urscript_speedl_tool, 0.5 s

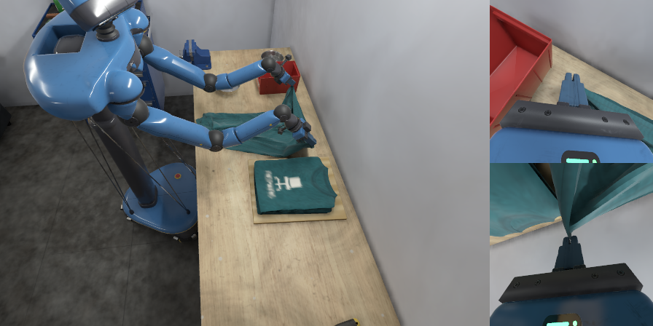R 340 966 821, 72 69 -10, 14 0 99, 2. L 287 966 1248, 66 69 29, 44 -5 -89, 2. Base. Camera 1991, 2 81 58, 100 -3 0

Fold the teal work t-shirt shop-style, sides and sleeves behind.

speedl(in_tool([-0.031, -0.021, -0.196, -0.10, -0.22, -0.08]), a=5) # right
rq_move(247) # right
speedl(in_tool([0.038, -0.032, -0.195, -0.15, 0.19, -0.10]), a=5) # left
rq_move(255) # left
set_base([0.000, 0.000, 0.000])
